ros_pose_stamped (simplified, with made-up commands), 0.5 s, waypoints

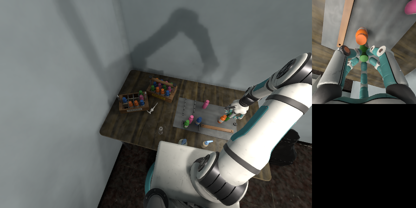R 518 -250 107, 0 0 -100, 86 -51 0, 28, tips 0 -22 146, 21 -7 146, 13 18 147, -13 18 146, -21 -7 147. Base. Camera 9 199 923, 51 10 -86, 20 -98 0
pose: {position: {x: 0.5185, y: -0.2503, z: 0.1070}, orientation: {x: 0.868, y: 0.496, z: -0.001, w: 0.002}}
gripper: {position: 0.0281}
thumb: {thumb_x: 0.0000, thumb_y: -0.0220, thumb_z: 0.1463}
index: {index_x: 0.0213, index_y: -0.0066, index_z: 0.1462}
middle: {middle_x: 0.0130, middle_y: 0.0185, middle_z: 0.1467}
ring: {ring_x: -0.0126, ring_y: 0.0176, ring_z: 0.1465}
little: {little_x: -0.0213, little_y: -0.0070, little_z: 0.1467}
base: {forward: 0.0000, left: 0.0000, turn_left: 0.000}

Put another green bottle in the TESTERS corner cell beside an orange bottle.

pose: {position: {x: 0.5187, y: -0.2503, z: 0.1072}, orientation: {x: 0.868, y: 0.497, z: -0.001, w: 0.002}}
gripper: {position: 0.0059}
thumb: {thumb_x: 0.0000, thumb_y: -0.0180, thumb_z: 0.1462}
index: {index_x: 0.0157, index_y: -0.0053, index_z: 0.1463}
middle: {middle_x: 0.0087, middle_y: 0.0115, middle_z: 0.1469}
ring: {ring_x: -0.0082, ring_y: 0.0110, ring_z: 0.1459}
little: {little_x: -0.0140, little_y: -0.0040, little_z: 0.1469}
base: {forward: 0.0000, left: -0.0001, turn_left: 0.000}
